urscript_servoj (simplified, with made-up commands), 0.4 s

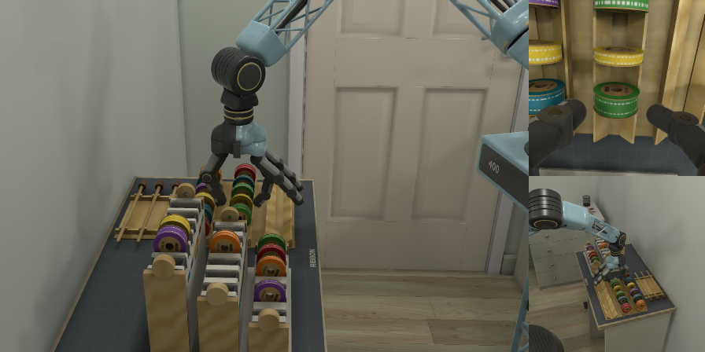R joints 65 53 56 109 -58 51 -144, 631 -265 77, 0 -1 -100, -97 26 0, 56, tips 0 -41 176, 30 125 157, 0 39 178, -30 124 157. Torso joints 556. Base. Camera 854 929 727, -20 -87 -44, -97 22 0
servoj([1.1364, 0.9243, 0.9703, 1.9044, -1.0101, 0.8971, -2.5191])
rq_move(161)
set_thumb([0.000, -0.041, 0.176])
set_index([0.030, 0.125, 0.157])
set_middle([0.000, 0.039, 0.178])
set_ring([-0.030, 0.124, 0.157])
set_torso([0.556])
set_base([0.000, 0.000, 0.0000])

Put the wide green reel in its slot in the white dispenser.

servoj([1.1191, 0.9423, 0.9447, 1.9049, -1.0319, 0.8755, -2.5025])
rq_move(160)
set_thumb([0.000, -0.040, 0.176])
set_index([0.030, 0.124, 0.157])
set_middle([0.000, 0.038, 0.178])
set_base([0.000, 0.000, 0.0003])
